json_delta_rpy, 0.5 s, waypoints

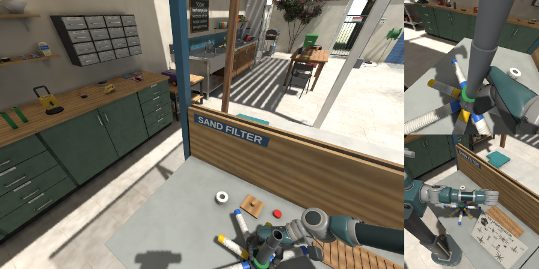R 274 -231 116, -38 31 -87, 62 78 0, 46, tips 14 15 124, 24 74 125, 7 78 126, -10 40 59, -21 39 54. Base. Camera 136 -17 768, 79 -11 -61, -14 -99 0

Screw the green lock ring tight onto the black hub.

{"arm": {"position": {"x": 1.4, "y": -4.2, "z": 0.0}, "rotation": {"roll": -0.7, "pitch": -0.2, "yaw": -13.7}, "grip": 0.30, "thumb": {"thumb_x": 5.6, "thumb_y": 23.1, "thumb_z": -4.0}, "index": {"index_x": -2.0, "index_y": -11.4, "index_z": -2.5}, "middle": {"middle_x": -1.7, "middle_y": -16.2, "middle_z": -4.8}, "ring": {"ring_x": -0.4, "ring_y": 0.9, "ring_z": -2.8}, "little": {"little_x": -0.2, "little_y": 1.2, "little_z": -2.7}}, "base": {"forward": -0.5, "left": -0.9, "turn_left": 0.0}}
